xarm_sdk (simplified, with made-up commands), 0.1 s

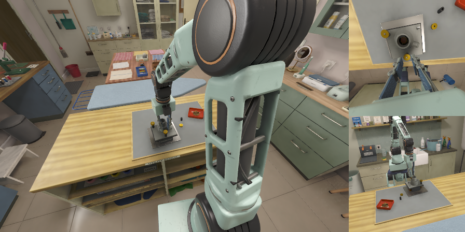R 439 104 150, 0 1 -100, 28 -96 -1, 29. Base. Camera 1 122 649, 71 -11 -69, -16 -99 0
arm.set_servo_cartesian([438.8, 104.3, 150.1, -179.7, -0.2, 16.2])
arm.set_gripper_position(176)
base.move(0.0, 0.0, 0.0)

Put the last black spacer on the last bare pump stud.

arm.set_servo_cartesian([453.7, 92.5, 177.1, -179.7, -0.2, 13.0])
